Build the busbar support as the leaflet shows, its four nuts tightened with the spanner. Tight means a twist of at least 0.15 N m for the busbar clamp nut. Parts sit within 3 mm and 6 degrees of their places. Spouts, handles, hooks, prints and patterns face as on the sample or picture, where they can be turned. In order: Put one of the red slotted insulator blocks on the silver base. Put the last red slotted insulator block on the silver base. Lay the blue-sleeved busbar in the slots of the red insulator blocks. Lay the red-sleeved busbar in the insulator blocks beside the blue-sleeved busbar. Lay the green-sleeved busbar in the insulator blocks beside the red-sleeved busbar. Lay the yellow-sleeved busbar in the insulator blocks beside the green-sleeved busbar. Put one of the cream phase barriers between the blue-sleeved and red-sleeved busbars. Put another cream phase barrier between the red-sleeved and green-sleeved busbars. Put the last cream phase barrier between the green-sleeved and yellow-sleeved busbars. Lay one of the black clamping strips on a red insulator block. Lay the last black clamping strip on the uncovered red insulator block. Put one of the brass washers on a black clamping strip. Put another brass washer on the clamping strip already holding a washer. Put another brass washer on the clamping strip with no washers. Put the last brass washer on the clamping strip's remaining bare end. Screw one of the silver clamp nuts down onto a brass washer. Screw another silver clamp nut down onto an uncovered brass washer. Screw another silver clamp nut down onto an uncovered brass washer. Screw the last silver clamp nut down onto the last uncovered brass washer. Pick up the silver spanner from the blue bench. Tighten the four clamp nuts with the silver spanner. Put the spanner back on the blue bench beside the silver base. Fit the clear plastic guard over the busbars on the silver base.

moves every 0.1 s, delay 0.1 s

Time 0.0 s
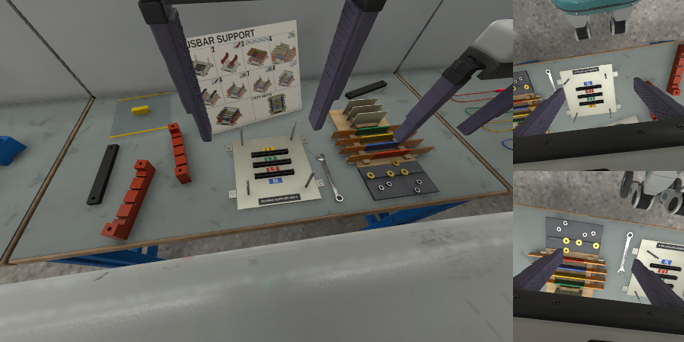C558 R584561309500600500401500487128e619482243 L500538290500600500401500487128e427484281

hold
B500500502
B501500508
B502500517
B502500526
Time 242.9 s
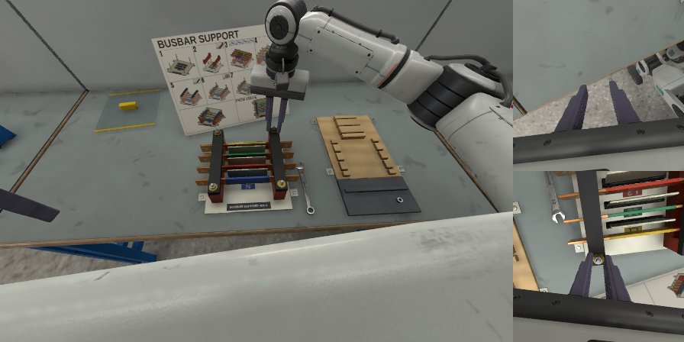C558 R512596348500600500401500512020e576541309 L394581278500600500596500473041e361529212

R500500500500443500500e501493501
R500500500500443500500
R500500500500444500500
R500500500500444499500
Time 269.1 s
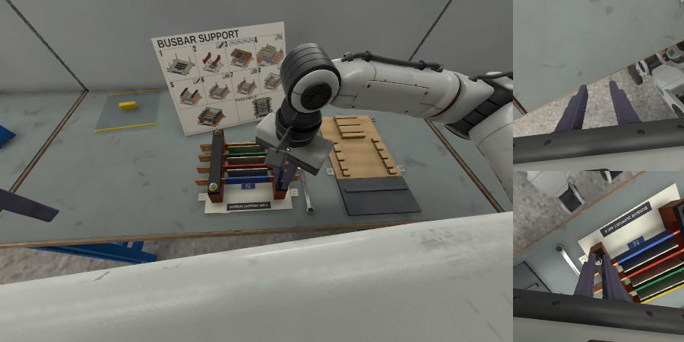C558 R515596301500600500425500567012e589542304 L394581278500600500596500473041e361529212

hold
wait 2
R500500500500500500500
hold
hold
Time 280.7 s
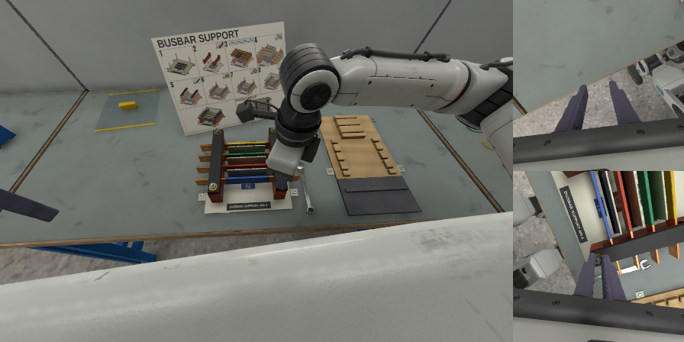C558 R515596301500600500543500590012e589537305 L394581278500600500596500473041e361529212

R500500501500557500500
R500500501501558500500
R500500501501558500500
R501500501501558500500
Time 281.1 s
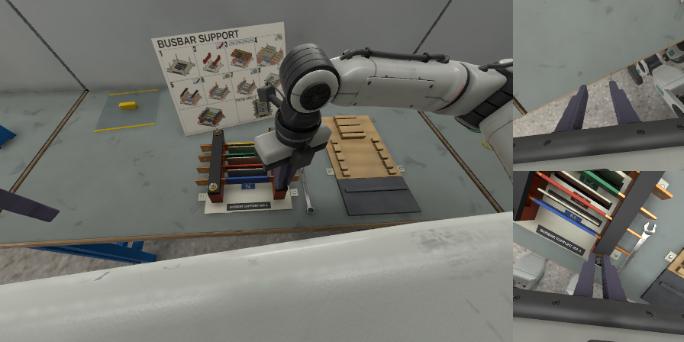C558 R515596301500600500595500530013e589538305 L394581278500600500596500473041e361529212

R501500501500558500500e500498500
R501500501500557500500
R501500501500557500500
R501500501500558500509
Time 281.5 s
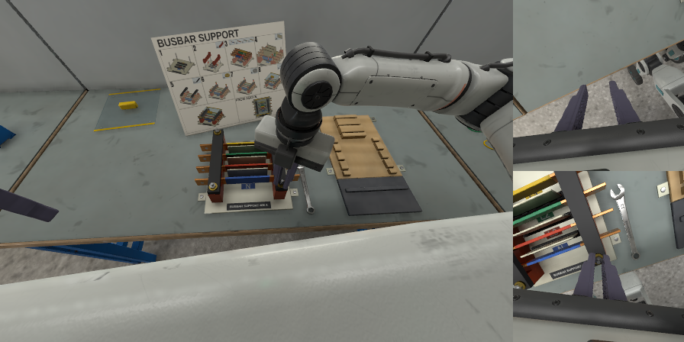C558 R515595301500600500584500446014e589537305 L394581278500600500596500473041e361529212

R500500500500558500509
R500500500500558500509
R499500500500558500500
R499500500500558500500
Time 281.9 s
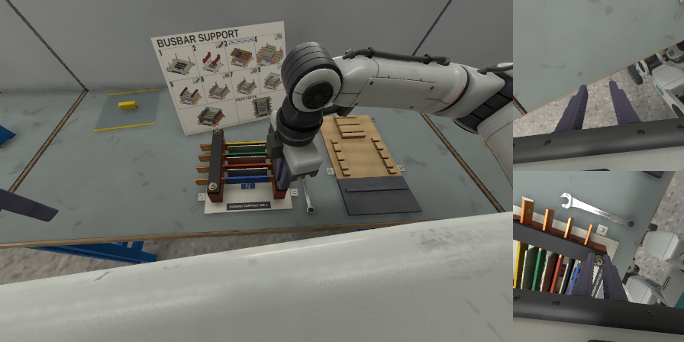C558 R515595301500600500512500401014e589539304 L394581278500600500596500473041e361529212

R499501500500557500497
R500501501500557500509e499499500
R500500501500558500509
R500500501500558500500
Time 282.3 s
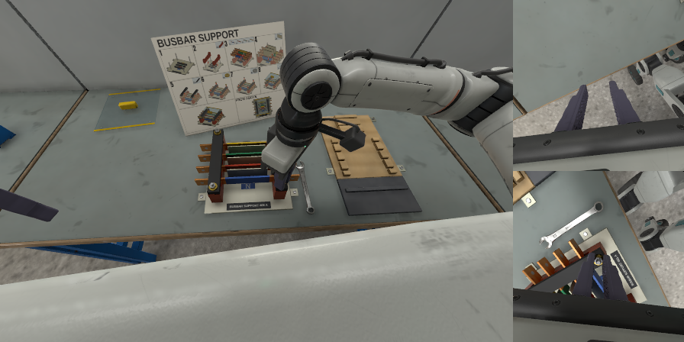C558 R515595301500600500431500427015e589540305 L394581278500600500596500473041e361529212

R500500501501557500497
R501500500500548500507
R501501500500526500500
hold
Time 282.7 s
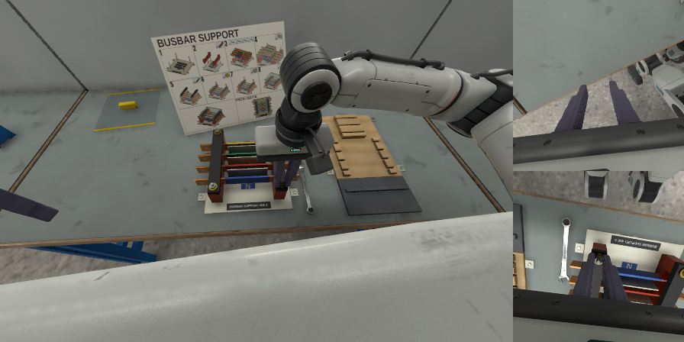C558 R515595301500600500400500501015e589541304 L394581278500600500596500473041e361529212

hold
R500500500500500500500
hold
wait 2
R500492500
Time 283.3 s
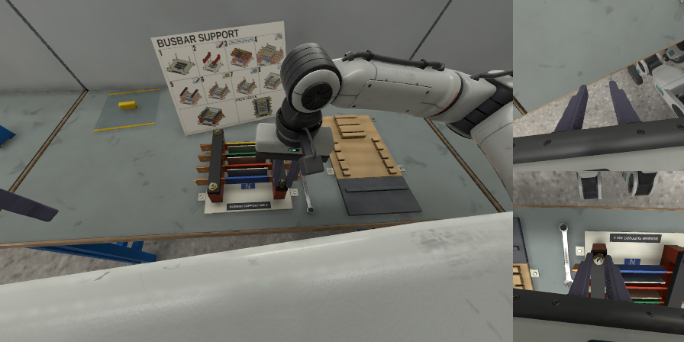C558 R515595301500600500400500508021e589541304 L394581278500600500596500473041e361529212

R500484500500498500500e501484502
R502481502500488500500e504475501
R505482504500477500506
R508489505500465500500
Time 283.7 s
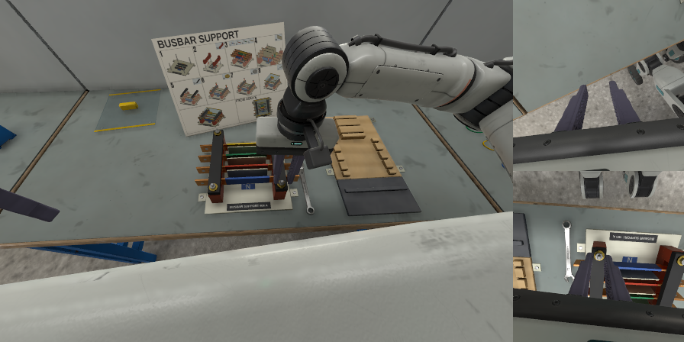C558 R515592301500600500400500504021e589536305 L394581278500600500596500473041e361528212

R509496507500456499500
R510501508500453499500
R510503508500452500500
R510504508500452500500
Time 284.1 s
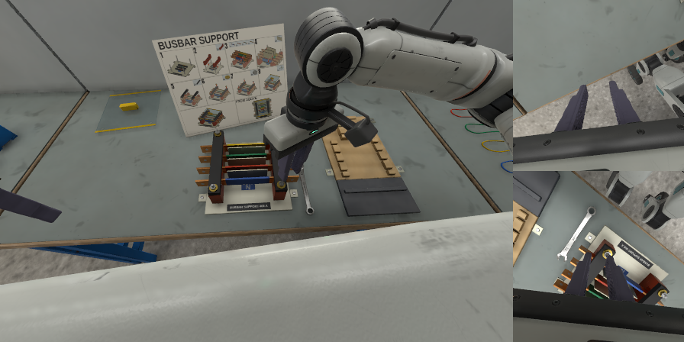C558 R519589304500600500419500442027e593535303 L394582278500600500596500473041e361529212

R509504507500452500500
R510504507500452500500
R510504507500452499500
R510504508500452499500
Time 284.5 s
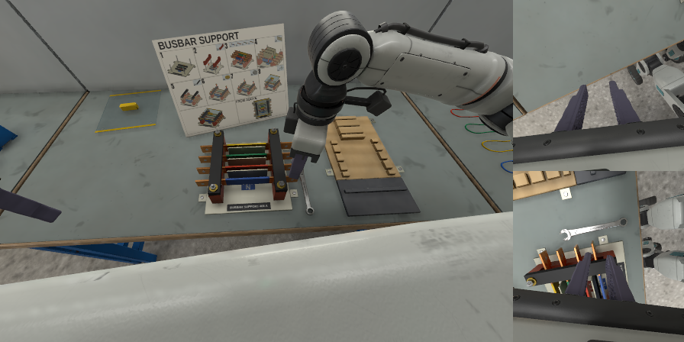C558 R523590307500600500479500402027e597537301 L394582278500600500596500473041e361529212

R510504508500452500500
R510504507500452500500
R510505507500452500500e509498495
R510506508500452500500
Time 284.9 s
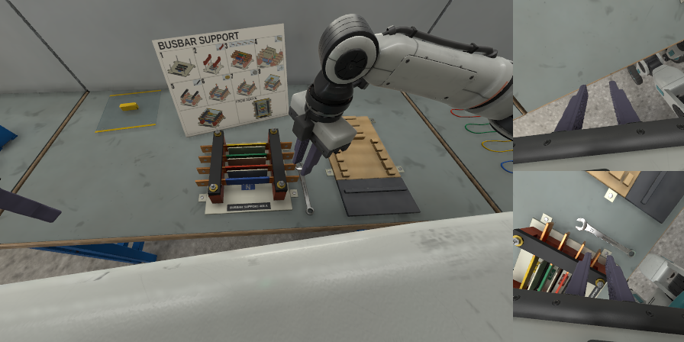C558 R528592311500600500550500413027e601538298 L394582278500600500596500473041e361529212

R509506508500452500500
R509510507501452500500
R510518507500454500500
R507529505500466500500
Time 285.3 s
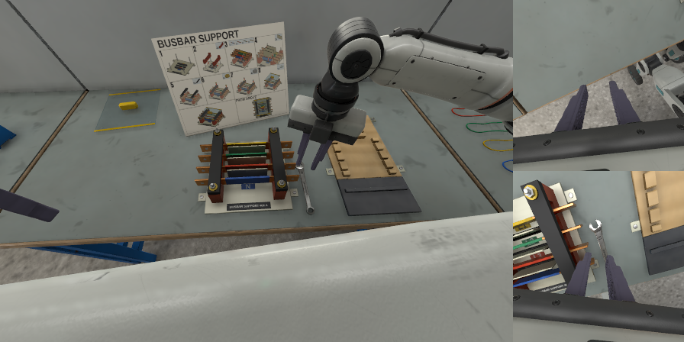C558 R532595314500600500595500469027e604537296 L394581278500600500596500473041e361529212

R504536503500480500500
R502531501500490500500
R500522501
R500511500
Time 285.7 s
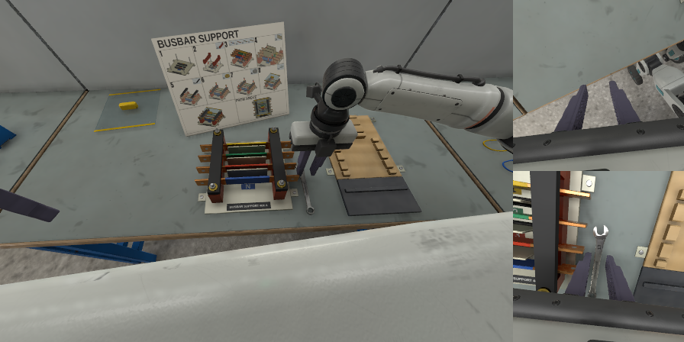C558 R534608315500600499600500505027e606543294 L394581278500600500596500473041e361529212

hold
R500500500
hold
hold
R500502500
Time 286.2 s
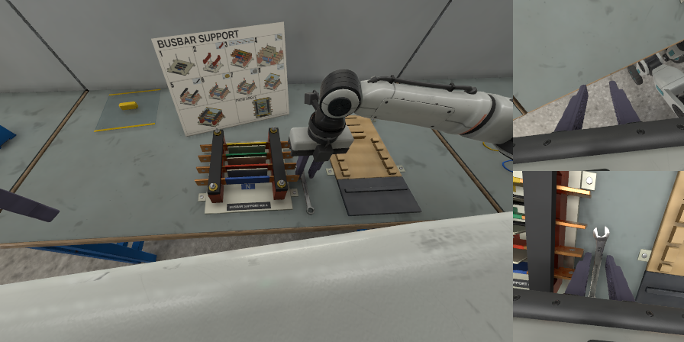C558 R534611316500600500600500505027e606544293 L394581278500600500596500473041e361529212

R500504500
R500505500
R500505500
R499505500
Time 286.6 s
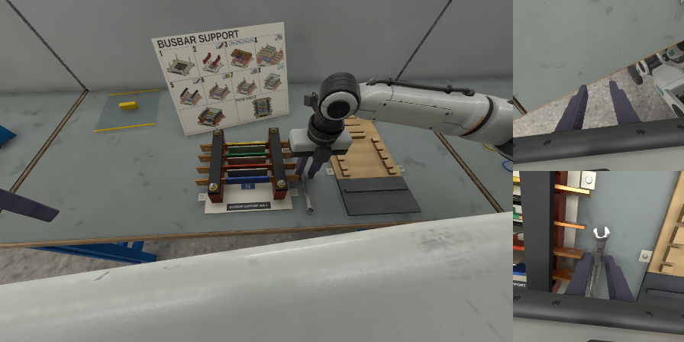C558 R534613316500600500600500505027e606545293 L394581278500600500596500473041e361529212

R499505500
R500505500
R500504500
hold
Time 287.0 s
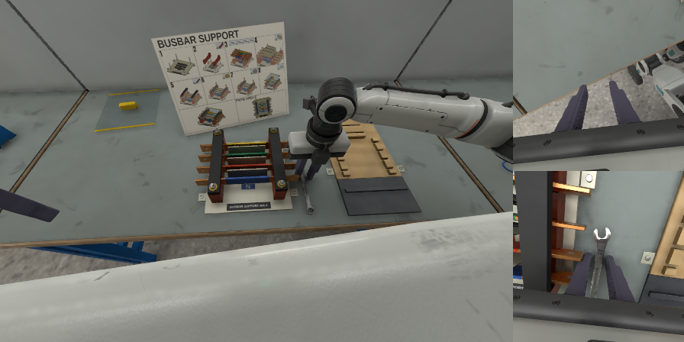C558 R534615316500600500600500505027e606546293 L394581278500600500596500473041e361529212

R500501499
R500500499501500500473
R501500500
hold
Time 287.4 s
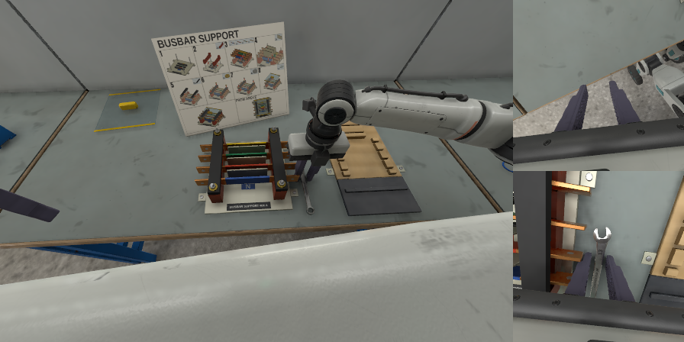C558 R534615315500600500600500505027e606546293 L394581278500600500596500473041e361529212

hold
hold
hold
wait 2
R500494500
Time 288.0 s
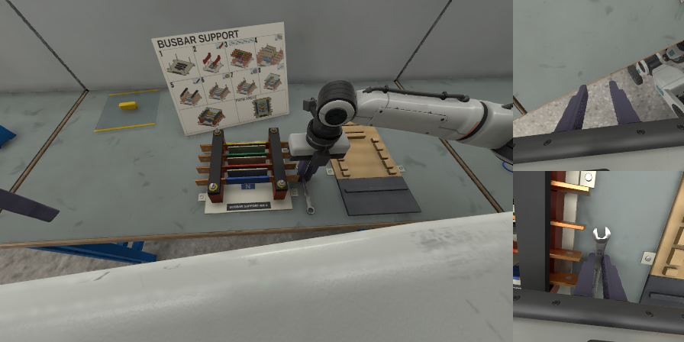C558 R534615315500600501600500505014e606546293 L394581278500600500596500473041e361529212

R500486500e501491502
R499475500e501486503
R499466501499499500500
R495460508499494500500
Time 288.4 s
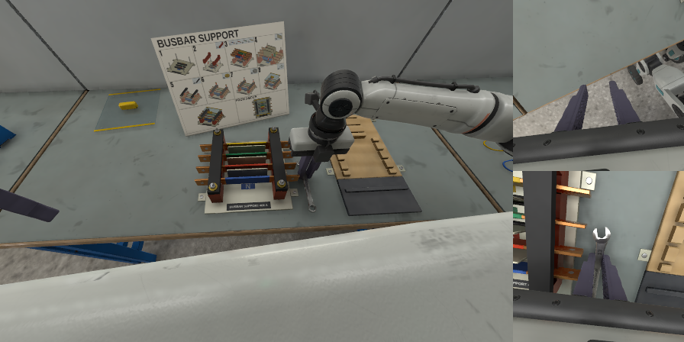C558 R534609315500600501600500505014e606542294 L394581278500600500596500473041e361529212

R490459516500487500500
R483465528500478500500
R478476536500471500500
R479494535500472500500
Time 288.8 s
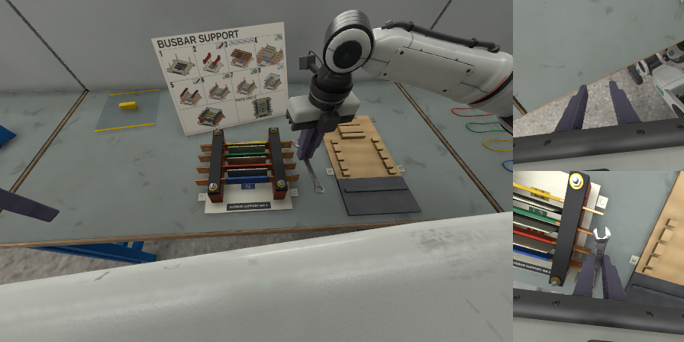C558 R530592323500600500597500525014e600536299 L394581278500600500596500473041e361529212

R484509528501477500500
R491515516501487500500
R497515505
R500509500
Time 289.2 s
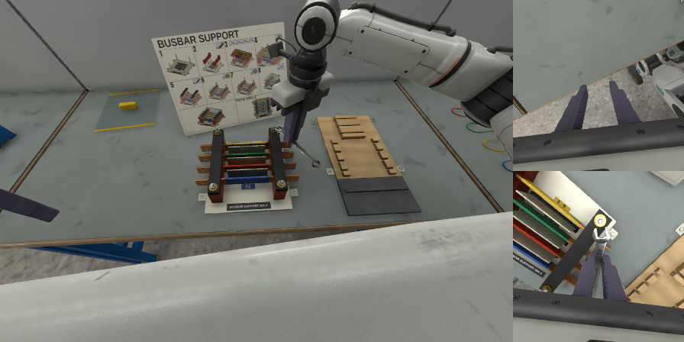C558 R523593335500600499583500555014e591536304 L394581278500600500596500473041e361529212

R501503500
hold
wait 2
R500500501
R499500502
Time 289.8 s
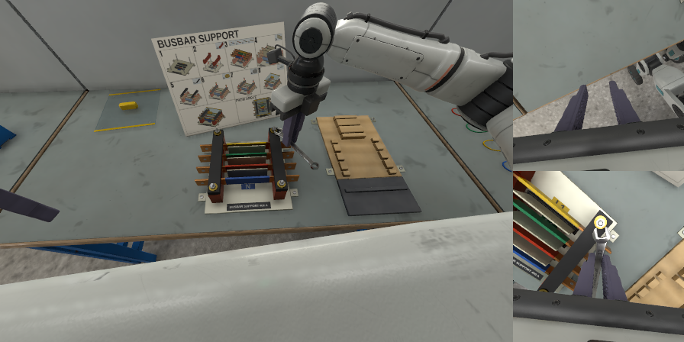C558 R523596335500600500583500556014e591537304 L394581278500600500596500473041e361529212

R497500503
R496500503
R496499504
R496500504
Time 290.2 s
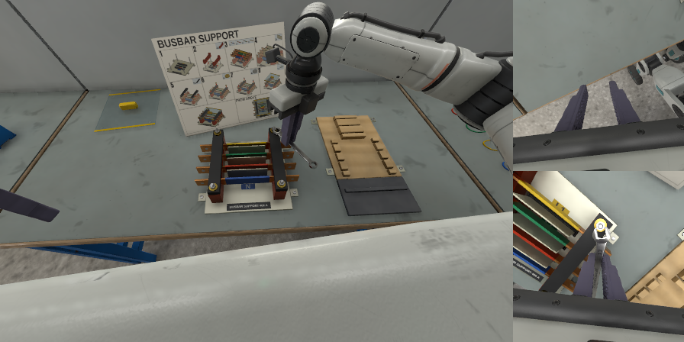C558 R522596336500600500583500556014e589537305 L394581278500600500596500473041e361529212

R496500504
R496500503
R498500502
R499500501
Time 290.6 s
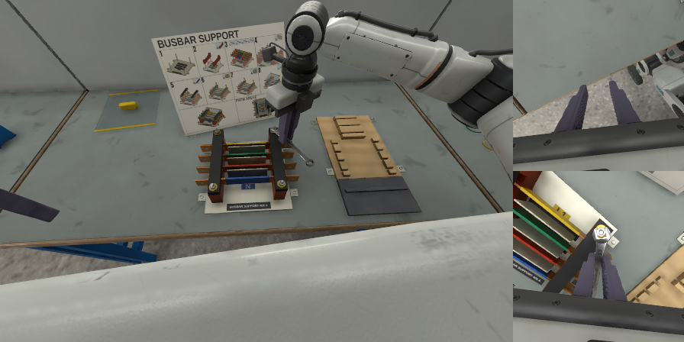C558 R520596337500600500583500555014e587537305 L394581278500600500596500473041e361529212

hold
hold
R497499498500508500500
R494499496500516500500
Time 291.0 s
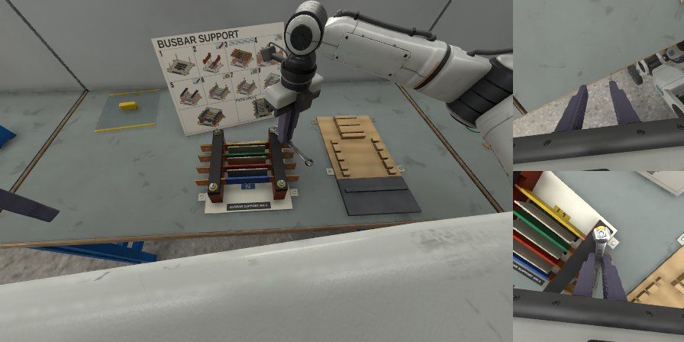C558 R520596338500600500584500554014e587537306 L394581278500600500596500473041e361529212

R493500496500518500500e498498501
R493500497500518501500
R493500497500518501500
R493500498500519501500
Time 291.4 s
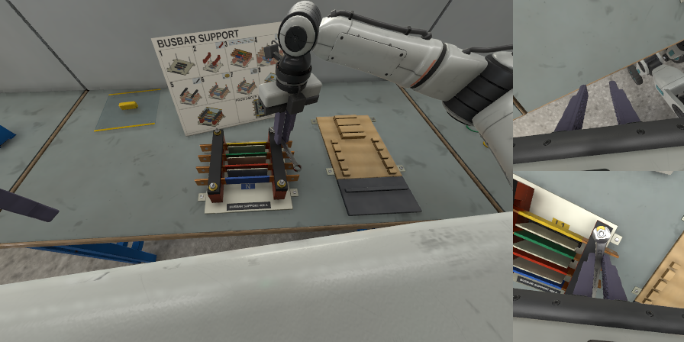C558 R517595336500600500595500530014e586536306 L394581278500600500596500473041e361529212

R492500498500519501500
R492500499500519501500
R494500499500515501500
R496500500500510501500
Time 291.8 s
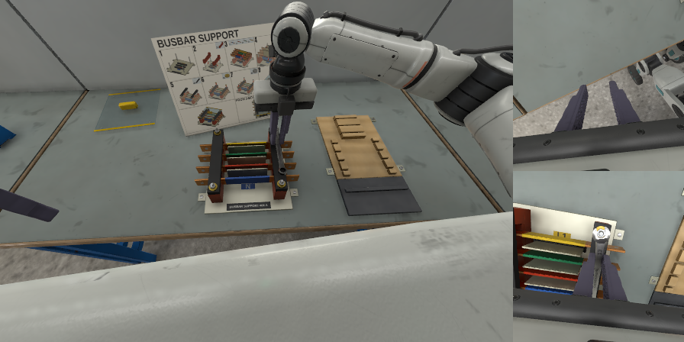C558 R514595335500600500600500506014e583537307 L394581278500600500596500473041e361529212

R497500500500508501500
R497500500500508501500
R497500500500508501500
R500500500500500500500
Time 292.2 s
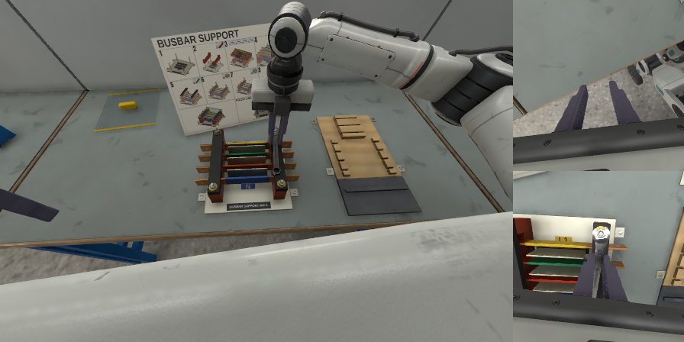C558 R513595335500600500600500494014e582537307 L394581278500600500596500473041e361529212

hold
hold
hold
hold
R501499495
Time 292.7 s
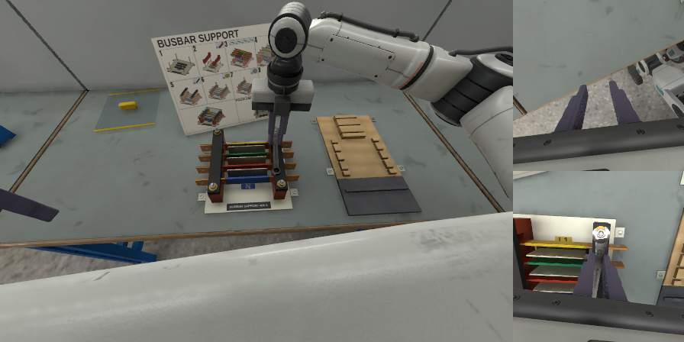C558 R513595335500600500600500495014e582537307 L394581278500600500596500473041e361529212

R502498490
R501491489500499500500
R497484491500496500500
R479486497499486500500
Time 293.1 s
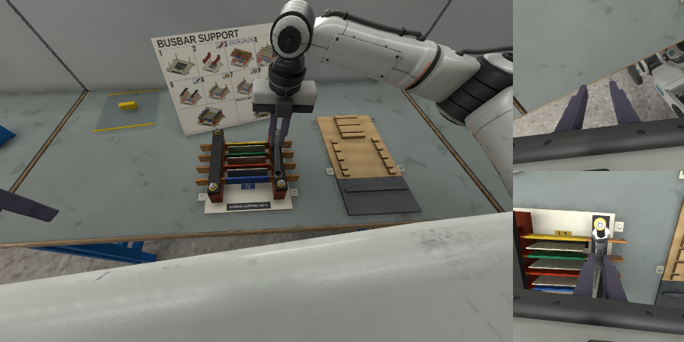C558 R513593331500600501600500496014e583537307 L393581278500600500596500473041e361529212

R461493502499476500500
R450498503500470500500
R447500503501469500500
R450503503501471500500
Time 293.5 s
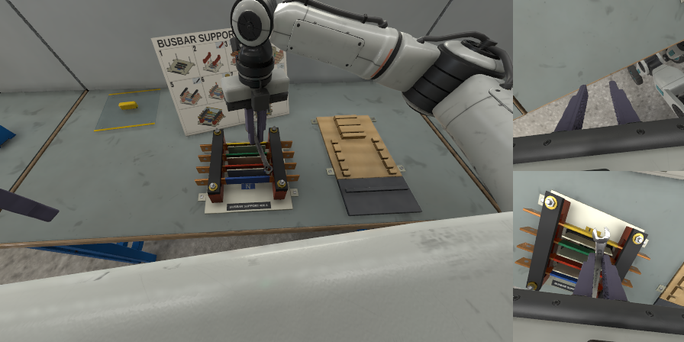C558 R496590332500600499594500533014e569535310 L394581278500600500596500473041e361529212

R458507503500475501500
R475511502500485501500
R492514501501495501500
R500509501
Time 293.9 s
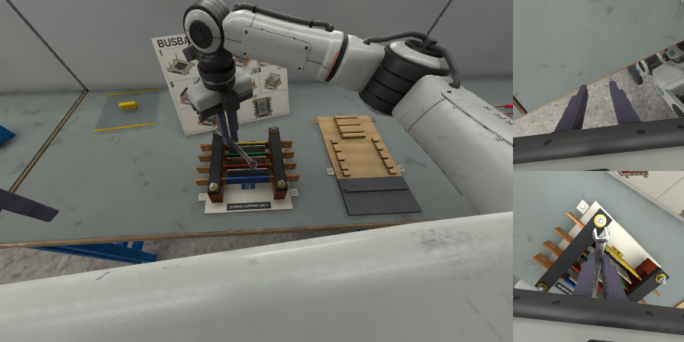C558 R481594333501600500580500560014e552535311 L394581278500600500596500473041e361529212

hold
R500500500
hold
hold
R500500501500501500500
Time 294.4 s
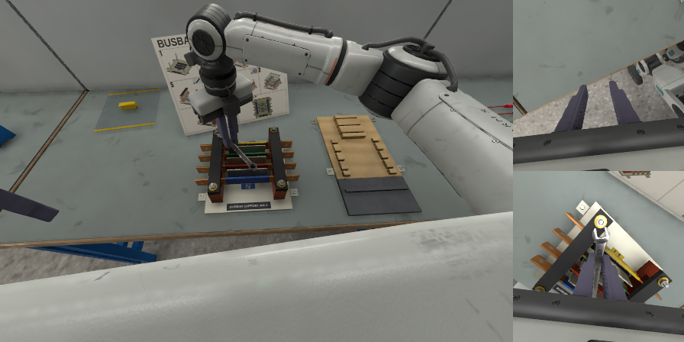C558 R481595333500600500580500560014e552536311 L394581278500600500596500473041e361529212

R498500501500503500500
R497500502
R496500503
R496499504e494496500
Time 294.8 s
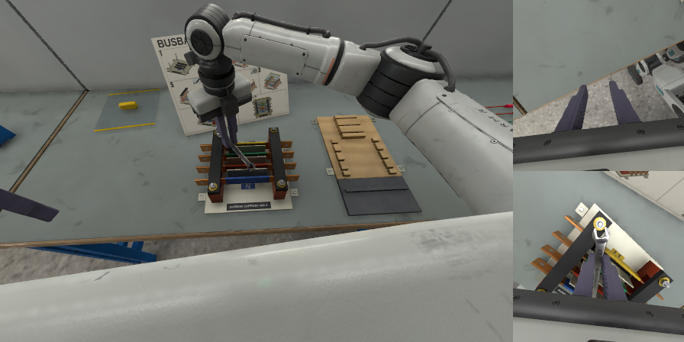C558 R480595334500600500582500558014e551536311 L394581278500600500596500473041e361529212

R495499504e493495500
R495500503
R496500503
R497500502
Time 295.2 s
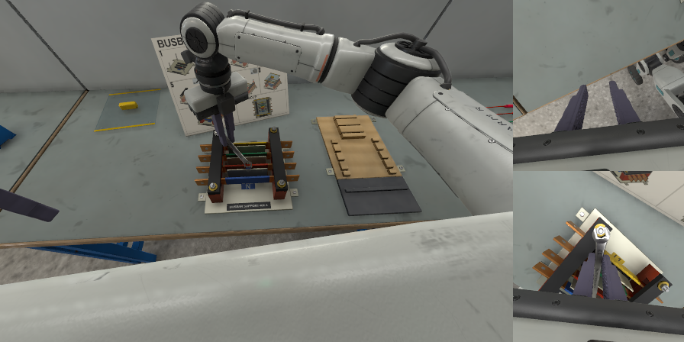C558 R478595335500600500582500558014e549535311 L394581278500600500596500473041e361529212

hold
hold
R497499498500508500500
R494499496500516500500
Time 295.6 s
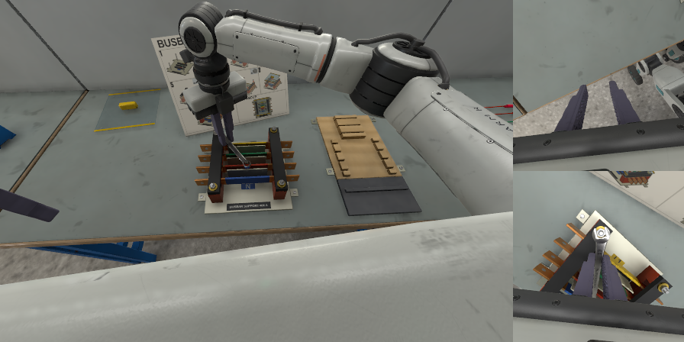C558 R477595336500600500583500556014e548535311 L394581278500600500596500473041e361529212

R493500496500518500500
R493500496500518500500
R493500497500518500500
R492500497500518500500
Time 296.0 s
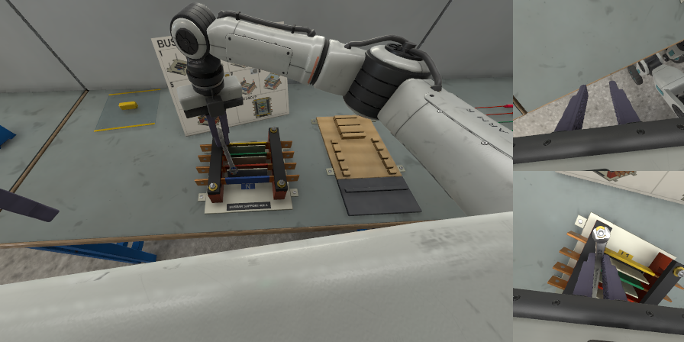C558 R474595334500600500595500532014e545535310 L394581278500600500596500473041e361529212

R492500498500519500500
R492500498500519500500
R492500499500519500500
R492500499500518500500
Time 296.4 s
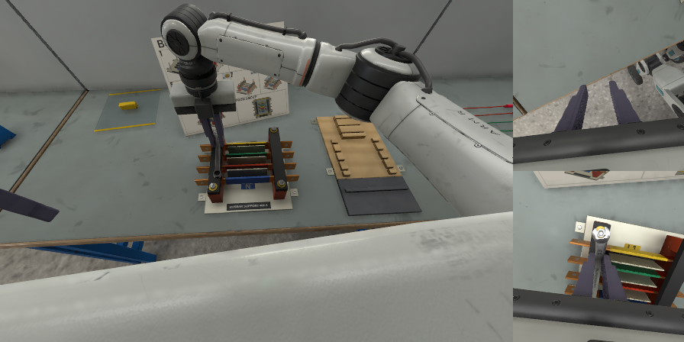C558 R471595333500600500600500505014e542536309 L394581278500600500596500473041e361529212

R494500500500514500500e492497499
R495500500500510500500e495497499
R496500500500508500500e496499499
R497500500500507500500e494499500
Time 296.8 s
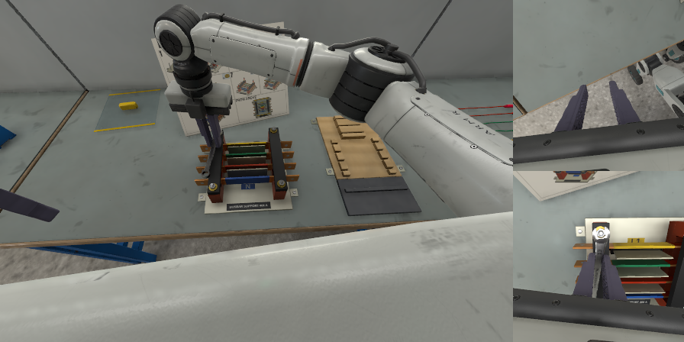C558 R469595333500600500599500487014e539535309 L393581278500600500596500473041e361529212

R500500500500499500500
R501500500500497500500
hold
hold
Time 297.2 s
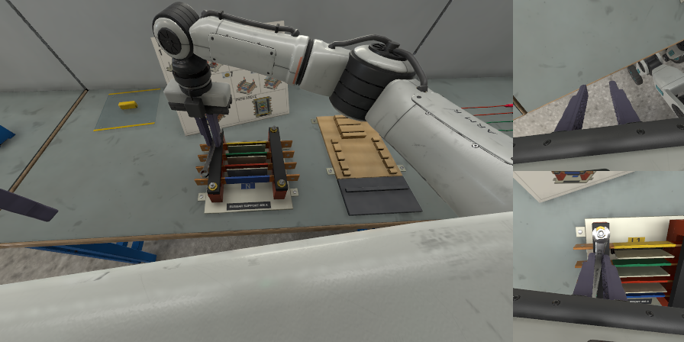C558 R469595333500600500599500486014e539535309 L394581278500600500596500473041e361529212

hold
R501500494
R502498489
R502491490
R502484491499498500500
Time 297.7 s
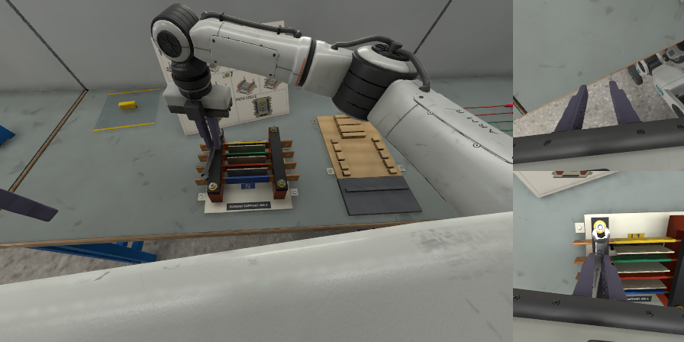C558 R469594330500600501599500487014e540535309 L394581278500600500596500473041e361529212

R506484485500487500500
R512486479500474500500
R518492474499464500500
R519498470499459500500
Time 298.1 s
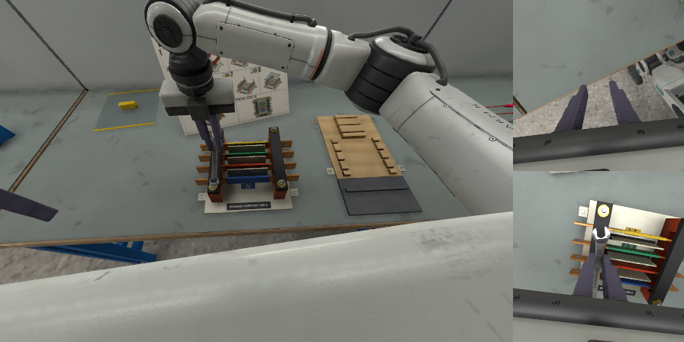C558 R473588323500600501599500514014e545533310 L394581278500600500596500473041e361529212

R519500468499458499500
R519500468499458499500e517501501
R519500468499458500500e518495501
R519502468500458500500e517489501
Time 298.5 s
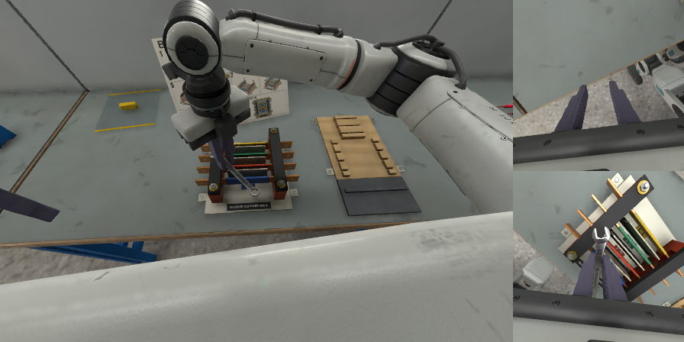C558 R481589309500600501570500572014e554536311 L394582279500600500596500473041e361530212

R517508471500463499500e515494501
R513513478499470499500
R508516488498483500500
R503514496499495500500
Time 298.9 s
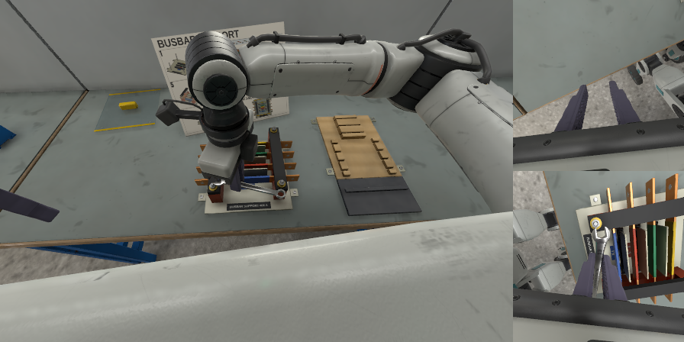C558 R488592297500600500525500597014e561533311 L394581278500600500596500473041e361529212

R500509500
hold
hold
hold
R500499500500501500500
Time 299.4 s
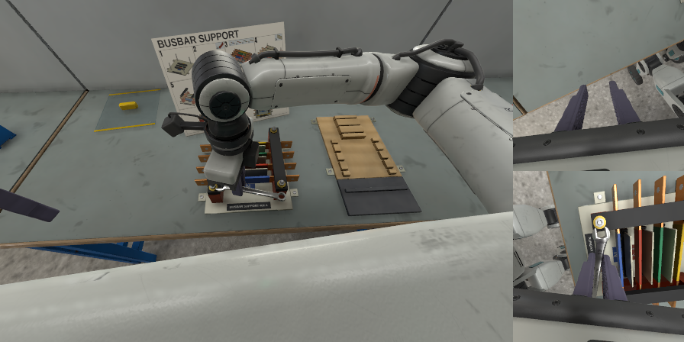C558 R488596297500600500524500597014e562536311 L394581278500600500596500473041e361529212

R499499499500502500500
R497499499500502500500
R495500499
R495500500
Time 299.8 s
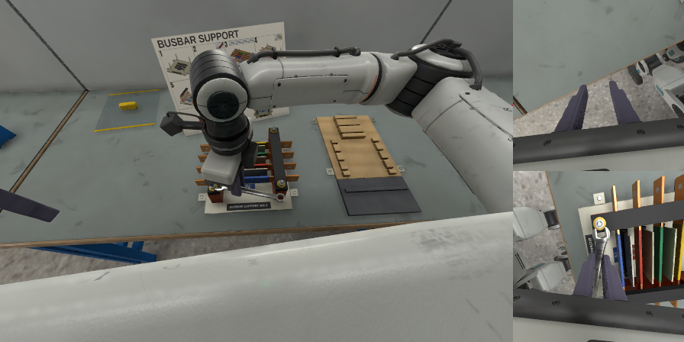C558 R487595297500600500526500597014e561536311 L394581278500600500596500473041e361529212

R494500500
R494500500
R494500500
R495500500
